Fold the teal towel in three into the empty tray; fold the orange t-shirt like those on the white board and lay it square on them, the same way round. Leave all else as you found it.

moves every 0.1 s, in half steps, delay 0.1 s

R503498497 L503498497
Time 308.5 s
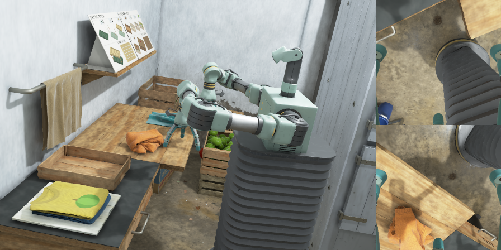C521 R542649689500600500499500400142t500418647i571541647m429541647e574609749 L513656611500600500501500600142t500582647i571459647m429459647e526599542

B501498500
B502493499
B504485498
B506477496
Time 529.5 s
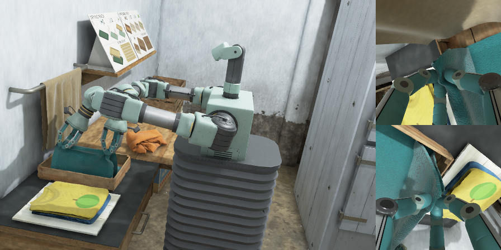C521 R439658572481594472492470405003t500481645i505500647m495500647e469610655 L391659578451584476499527596006t500518644i507498647m492499646e453594531

R502490490501500499500
L499492496
hold
hold
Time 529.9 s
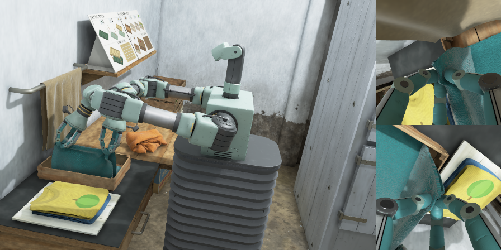C521 R438656569482595473491471405003t500481645i505500647m495500647e469608652 L391657576451584477499526596006t500518644i507498647m492499646e453593528

hold
hold
hold
hold
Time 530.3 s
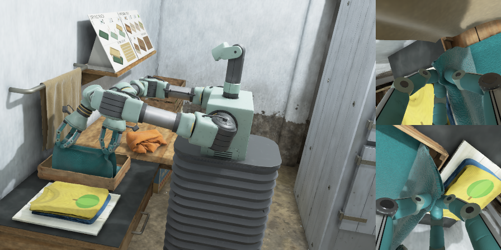C521 R438656569482595473491471405003t500481645i505500647m495500647e469608652 L391657576451584477499526596006t500518644i507498647m492499646e453593528

hold
hold
hold
hold
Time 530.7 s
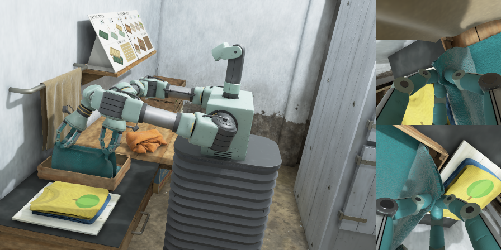C521 R438656569482595473491471405003t500481645i505500647m495500647e469608652 L391657576451584477499526596006t500518644i507498647m492499646e453593528

hold
hold
hold
hold
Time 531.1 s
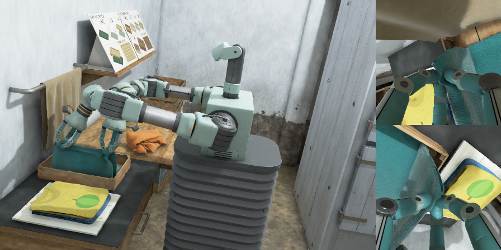C521 R438656569482595473491471405003t500481645i505500647m495500647e469608652 L391657576451584477499526596006t500518644i507498647m492499646e453593528

hold
hold
R505500506 L500498508
R506500513 L502498514
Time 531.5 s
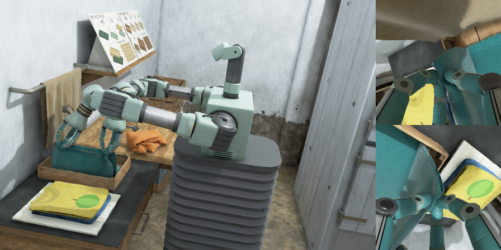C521 R438656569482595473491471405003t500481645i505500647m495500647e469608652 L391657576451584477499526596006t500518644i507498647m492499646e453593528

R505502520 L503500521
R505502523 L503500521
R505504523 L503502524
R506504524 L503502524
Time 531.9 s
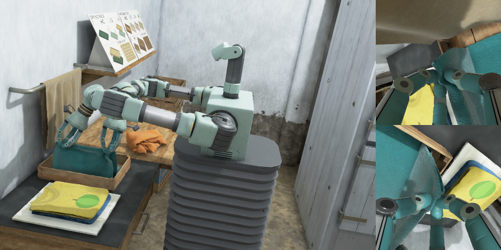C521 R439657573482594473491471405003t500481645i505500647m495500647e469609656 L391657579451584477499526596006t500518644i507498647m492499646e453594532

R506506524 L503504524
R506508524 L503506524
R506512524 L503510524
R506514524 L503512524
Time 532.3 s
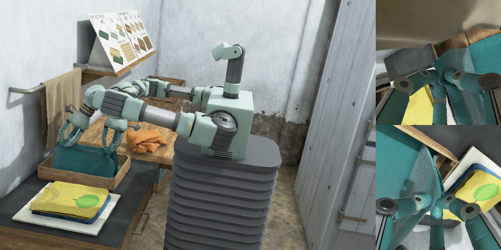C521 R439659577482594473491471405003t500481645i505500647m495500647e470610660 L392659584451584477499526596006t500518644i507498647m492499646e453595536

R506518524 L505516523
R506520524 L506518524
R506522524 L505522523
R506524524 L505522523
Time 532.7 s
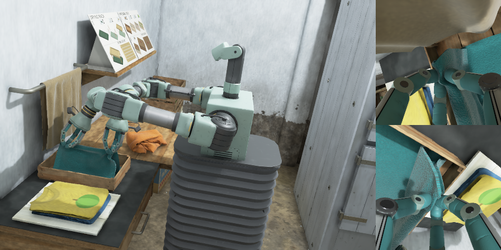C521 R439662581482595473491471405003t500481645i505500647m495500647e471612663 L392662587451584477499526596006t500518644i507498647m492499646e453597539

R507524523 L505524523
R507526523 L505524523
R506526524499500499500 L505526523
R507526523 L506526524
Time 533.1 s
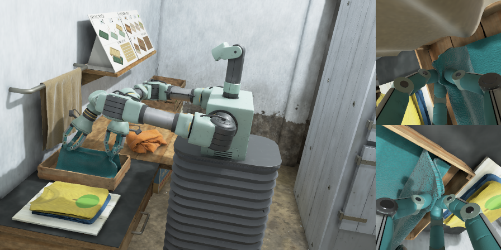C521 R440667585482594473491471405003t500481645i505500647m495500647e472615667 L393667591451584477499527596006t500518644i507498647m492499646e453600543

R507526526 L505524523
R507524526501500499500 L505522523
R507524526 L503522521
R507524523 L506524522
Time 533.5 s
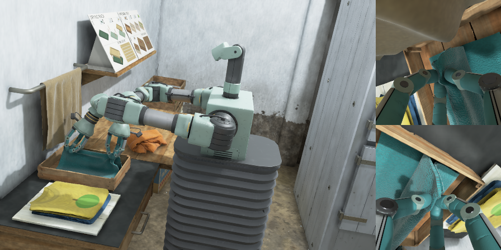C521 R441671589482595473491471405003t500481645i505500647m495500647e474619671 L393672596451584477499527596006t500518644i507498647m492499646e453604548

R506524522 L506524522503502500500
R506524522 L505522520
R506522522 L505520520
R506522522501500499500 L505520520
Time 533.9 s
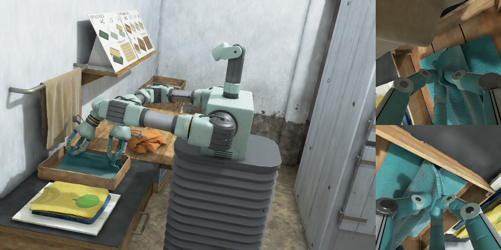C521 R441676594483595473491471405003t500481645i505500647m495500647e476622675 L394677600451584478500526597006t500518644i507498647m492499646e454608552

R507520523 L505518520
R506520522 L505518520
R508518520 L505518520
R506518519 L503516519
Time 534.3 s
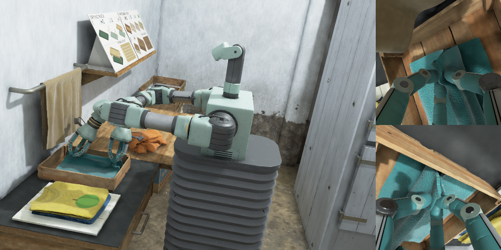C521 R442680598483595473491472405003t500481645i505500647m495500647e478625678 L395681604451584478500525597006t500518644i507498647m492499646e455611557

R506516519501500499500 L505514517
R506514519 L504512516501500501500
R505512517 L504512516
R505512517500500497500 L502510514
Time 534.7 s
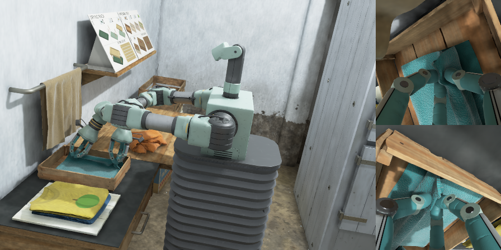C521 R442683601484595474491472404003t500481645i505500647m495500647e479626680 L395683608451584478500525597006t500518644i507498647m492499646e456613560

R505510514 L504508513
R506508513 L504506510503500500500
hold
R504502504 L503500500
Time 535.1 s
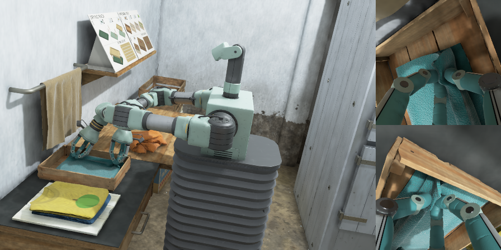C521 R443685604485595474490472405003t500481645i505500647m495500647e481627682 L395685610451584479500525597006t500518644i507498647m492499646e457616563

R503500500
hold
hold
R504496502 L500494500499500501500
R504494504497500503500 L501492504496500501500
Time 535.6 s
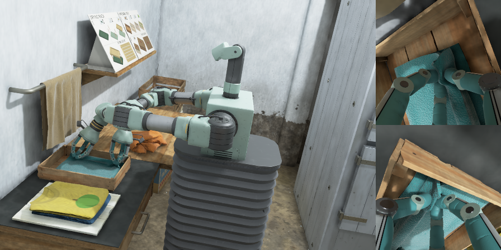C521 R443685604485595474490472404003t500481645i505500647m495500647e481627683 L396686611451584479500524597006t500518644i507498647m492499646e457616563

R504492510496500504500 L502492509496498501500
R505492512494500505500 L504490510493496501500
R506492513494500505500 L504490510493496501500
R506492513493500504500 L504490510493496501500
